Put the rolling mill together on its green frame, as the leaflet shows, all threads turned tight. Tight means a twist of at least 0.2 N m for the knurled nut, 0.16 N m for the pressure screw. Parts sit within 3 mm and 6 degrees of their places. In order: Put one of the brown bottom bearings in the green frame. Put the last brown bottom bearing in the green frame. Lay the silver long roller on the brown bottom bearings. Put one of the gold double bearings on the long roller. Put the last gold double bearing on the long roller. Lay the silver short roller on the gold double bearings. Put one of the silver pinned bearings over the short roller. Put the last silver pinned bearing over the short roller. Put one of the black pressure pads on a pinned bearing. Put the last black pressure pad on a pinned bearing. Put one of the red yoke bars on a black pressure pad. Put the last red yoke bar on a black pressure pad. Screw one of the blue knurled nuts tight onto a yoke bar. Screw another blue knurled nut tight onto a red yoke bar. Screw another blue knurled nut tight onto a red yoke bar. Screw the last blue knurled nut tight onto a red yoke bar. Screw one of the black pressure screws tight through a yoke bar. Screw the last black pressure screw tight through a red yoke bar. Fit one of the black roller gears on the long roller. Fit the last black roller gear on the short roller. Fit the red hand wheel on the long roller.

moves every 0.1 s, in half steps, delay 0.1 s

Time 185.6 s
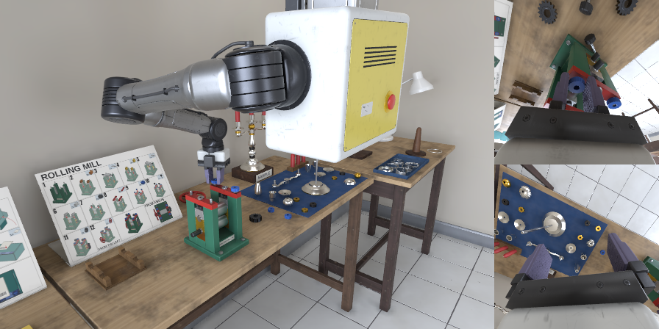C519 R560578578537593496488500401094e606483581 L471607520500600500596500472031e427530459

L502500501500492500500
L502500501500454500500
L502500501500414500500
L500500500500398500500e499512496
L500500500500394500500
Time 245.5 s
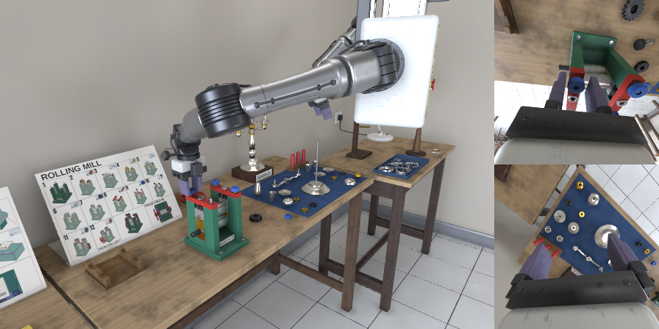C519 R586578644537593505514500401094e629483658 L454608501500600500562500578034e488532433

L500498500500392500500
L500500500500392500500
L500500500500392500500
L500500500500390500500e499504502
L500500500500392500500
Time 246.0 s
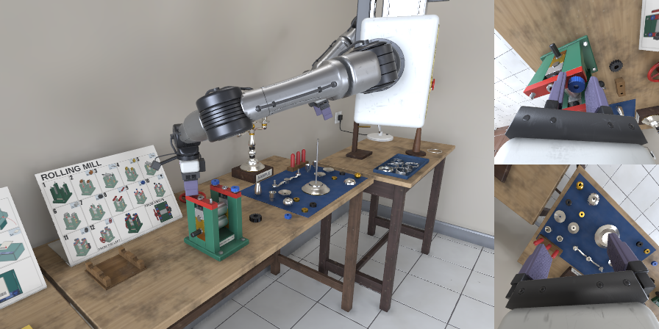C519 R586578644537593505514500401094e629482658 L454608501500600500465500594034e488534432

L500500500500392500500
L500502500500392500500
L500500500500392500500e499504502
L500500500500390500500
L500500500500392500500
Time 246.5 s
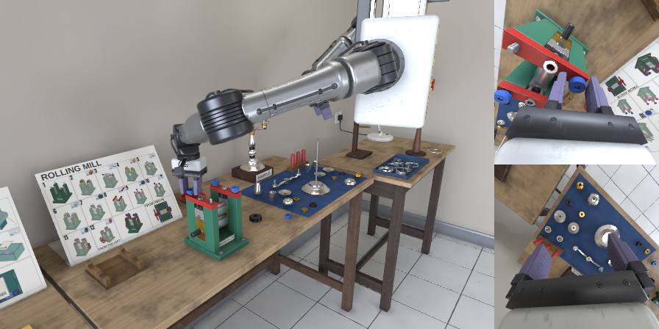C519 R586578644537593505514500401094e629483658 L454608501500600500402500518034e489535432

L500500500501392498500
L500500500501392498500e502506499
L498500499500392500500
L500500500498392499500
L502500501500390500500e502508501
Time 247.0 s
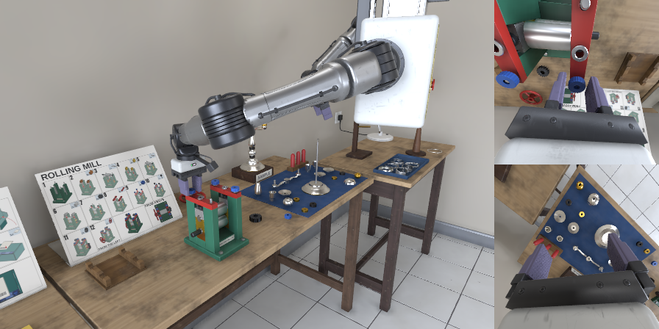C519 R586578643537593505514500401094e629483658 L454608501500600500433500426034e490537431

L500500500500390500500
L499500498500392500500
L500500500500392500500e502506499
L502500501500392500500
L499500502500392500500
